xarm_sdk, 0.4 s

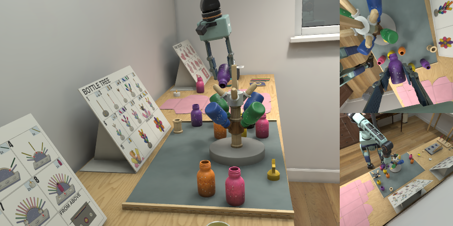R 563 150 247, -9 -17 -98, 97 20 -12, 43. Base. Camera 58 1218 458, 55 -79 -28, -83 -55 -8
arm.set_servo_cartesian([563.4, 150.5, 246.7, -173.0, 8.5, 102.9])
arm.set_gripper_position(266)
base.move(0.0, 0.0, 0.0)

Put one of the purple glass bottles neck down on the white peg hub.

arm.set_servo_cartesian([513.3, 175.8, 302.2, -169.6, 24.5, 103.6])
arm.set_gripper_position(204)
